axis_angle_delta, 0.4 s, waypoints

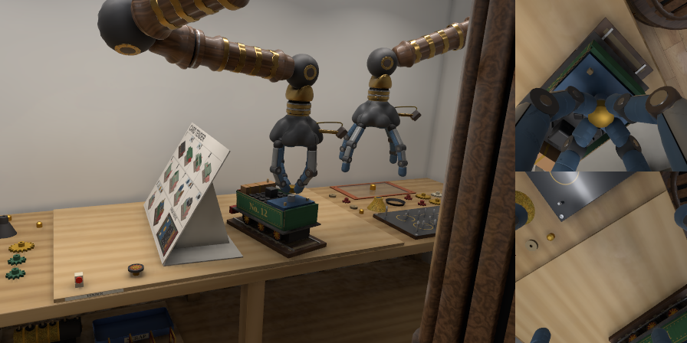R 568 -201 198, 0 0 -100, -24 97 0, 195, tips 0 -107 179, 107 0 179, 0 107 179, -107 0 179. L 502 88 169, 1 0 -100, -97 -24 -1, 21, tips 0 20 178, 20 0 178, 0 -20 178, -20 0 178. Base. Camera -449 611 479, 88 -39 -25, -40 -92 5

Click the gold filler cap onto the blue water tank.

right position: 0.0 0.0 0.0; gripper: 19.5; thumb: 0.0 0.0 0.0; index: 0.0 0.0 0.0; middle: 0.0 0.0 0.0; ring: 0.0 0.0 0.0
left position: 0.1 0.1 -0.8; rotation: 0.44 0.90 0.03 0.6; gripper: 0.6; thumb: 0.0 -2.2 -1.4; index: -3.3 0.0 -2.3; middle: 0.0 3.3 -2.3; ring: 3.3 0.0 -2.3
base: 0.0 0.0 0.0
